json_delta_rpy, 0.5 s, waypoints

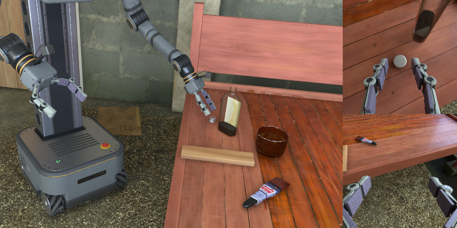R 611 -229 286, 77 35 -53, 42 -91 1, 106. L 476 445 53, 61 24 -76, 37 -93 0, 47. Camera 1392 -544 686, -68 58 -45, 62 78 6

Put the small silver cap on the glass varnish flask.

{"right": {"position": {"x": 0.0, "y": 0.1, "z": -0.1}}, "left": {"position": {"x": 15.7, "y": 5.4, "z": -28.2}, "rotation": {"roll": -0.4, "pitch": 0.8, "yaw": -0.1}, "grip": 0.43}}
